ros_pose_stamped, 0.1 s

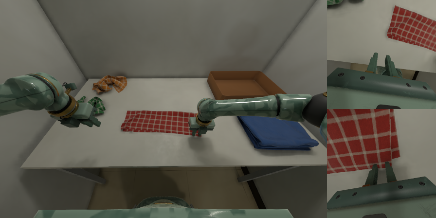R 443 -182 15, -1 0 -100, -2 -100 0, 22. L 397 281 183, 20 -9 -98, -2 -100 9, 22. Base. Head 0 49. Camera 151 0 554, 66 0 -75, 0 -100 0
right_pose: {position: {x: 0.4431, y: -0.1823, z: 0.0145}, orientation: {x: 1.000, y: -0.010, z: -0.003, w: 0.000}}
right_gripper: {position: 0.0219}
left_pose: {position: {x: 0.3973, y: 0.2815, z: 0.1831}, orientation: {x: 0.994, y: -0.003, z: 0.102, w: 0.043}}
left_gripper: {position: 0.0219}
base: {forward: 0.0000, left: 0.0000, turn_left: 0.000}
head: {pan: -0.001, tilt: 0.850}

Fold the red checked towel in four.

right_pose: {position: {x: 0.4455, y: -0.1883, z: 0.0131}, orientation: {x: 1.000, y: -0.010, z: -0.003, w: 0.000}}
left_pose: {position: {x: 0.3974, y: 0.2812, z: 0.1834}, orientation: {x: 0.994, y: -0.003, z: 0.102, w: 0.043}}
base: {forward: 0.0000, left: -0.0001, turn_left: 0.000}
